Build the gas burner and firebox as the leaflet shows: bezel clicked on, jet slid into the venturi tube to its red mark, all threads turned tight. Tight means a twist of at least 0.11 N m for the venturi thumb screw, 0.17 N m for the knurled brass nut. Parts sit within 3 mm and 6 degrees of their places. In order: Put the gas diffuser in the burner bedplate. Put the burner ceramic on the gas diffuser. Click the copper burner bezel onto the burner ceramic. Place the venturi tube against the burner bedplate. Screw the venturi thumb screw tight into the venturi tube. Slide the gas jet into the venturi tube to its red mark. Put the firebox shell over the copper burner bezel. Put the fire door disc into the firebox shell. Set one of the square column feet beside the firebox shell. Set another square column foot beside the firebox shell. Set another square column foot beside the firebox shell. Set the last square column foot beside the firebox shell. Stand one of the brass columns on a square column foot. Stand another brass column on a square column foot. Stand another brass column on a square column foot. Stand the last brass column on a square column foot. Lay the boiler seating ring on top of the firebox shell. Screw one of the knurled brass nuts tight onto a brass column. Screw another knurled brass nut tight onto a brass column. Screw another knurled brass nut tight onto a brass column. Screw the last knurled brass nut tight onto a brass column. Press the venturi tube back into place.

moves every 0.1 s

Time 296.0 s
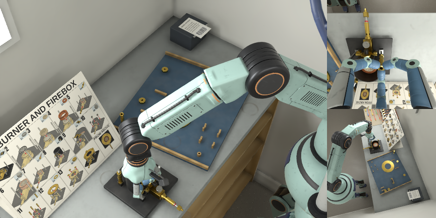C551 R483778401502600500407502463008t500488632i509506632m489506631e556675421

R500516500
R500512500
Rt500503498i496498497m507498496
R501502500i497498498m505499497
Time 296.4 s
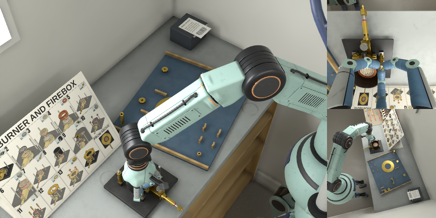C551 R483782401502600500407502463008t500488632i510506632m490506631e555677420

Rt500501499i499499499m502499499
R500500499t500499500i500501500m499500500
Rt500496500i502502500m497501500
Rt500495500i503503500m496502500
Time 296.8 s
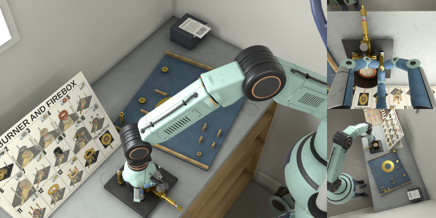C551 R483782401502600500407502463012t500485632i511507632m487507632e555677420

R500500500i503502500
Ri503502500
hold
hold
Ri501500501m500501501
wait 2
